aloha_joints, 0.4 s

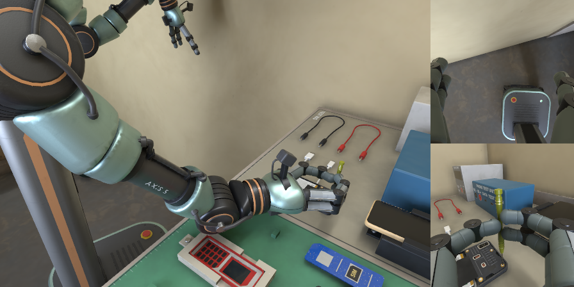R joints -42 34 84 55 48 77, 335 -521 79, 96 -30 0, -30 -96 2, 0, tips 0 -10 130, 12 6 131, -12 6 131. L joints -4 2 129 1 -103 91, 439 242 161, 37 0 -93, 0 -100 0, 126, tips 0 75 145, 12 -74 147, -12 -74 147. Torso joints 794. Base. Camera -75 -741 398, 47 72 -51, 84 -55 0
[-0.073, 0.027, 2.256, 0.022, -1.802, 1.587, 1.00, 0.000, 0.075, 0.145, 0.012, -0.074, 0.147, -0.012, -0.074, 0.147, -0.737, 0.596, 1.474, 0.951, 0.835, 1.351, 0.00, 0.000, -0.010, 0.130, 0.012, 0.006, 0.131, -0.012, 0.006, 0.131, 0.794, 0.000, 0.000, 0.000]

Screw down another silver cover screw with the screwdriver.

[-0.072, 0.025, 2.256, 0.020, -1.803, 1.586, 1.00, 0.000, 0.075, 0.145, 0.012, -0.074, 0.147, -0.012, -0.074, 0.147, -0.658, 0.415, 1.573, 1.324, 0.894, 0.879, 0.00, 0.000, 0.007, 0.120, 0.012, -0.012, 0.117, -0.012, -0.012, 0.115, 0.794, 0.000, 0.000, 0.000]
